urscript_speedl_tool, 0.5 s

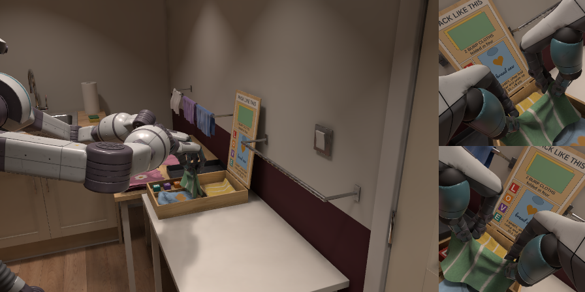R -114 575 1444, 18 96 23, 79 -28 54, 0, tips 21 45 154, 29 66 155, 6 66 154. L -154 572 1540, 29 95 -4, -95 29 -11, 0, tips 20 -47 154, 28 -66 155, 7 -65 153. Base. Camera 1543, 0 31 95, 100 1 0

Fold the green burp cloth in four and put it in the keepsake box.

speedl(in_tool([-0.009, 0.061, 0.069, -0.13, -0.03, -0.02]), a=5) # right
rq_move(255) # right
set_thumb([0.000, 0.000, 0.000]) # right
set_index([0.000, 0.000, 0.000]) # right
set_middle([0.000, 0.000, 0.000]) # right
speedl(in_tool([-0.038, -0.053, 0.064, 0.12, -0.02, 0.02]), a=5) # left
rq_move(255) # left
set_thumb([0.000, 0.000, 0.000]) # left
set_index([0.000, 0.000, 0.000]) # left
set_middle([0.000, 0.000, 0.000]) # left
set_base([0.000, 0.000, 0.000])
